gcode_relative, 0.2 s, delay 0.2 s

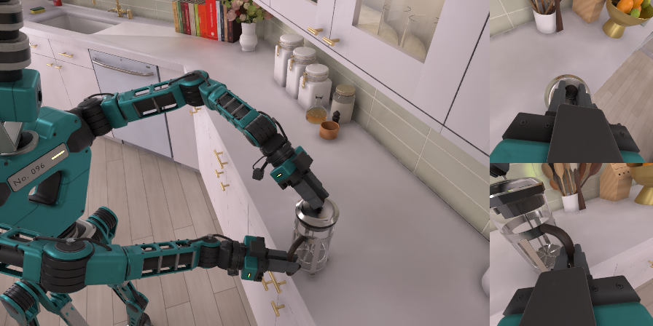R 695 147 95, 88 43 -21, 44 -90 -1, 14. L 714 240 240, 77 -9 -63, -11 -99 2, 24. Camera 819 -361 814, -35 70 -62, 90 44 0

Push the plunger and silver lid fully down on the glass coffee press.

T1 G91 G1 X0.0 Y0.0 Z0.0 A0.2 B0.0 C-0.1 S43.3
T2 G91 G1 X-0.3 Y0.0 Z-1.0 A-0.3 B0.1 C0.0 S56.3
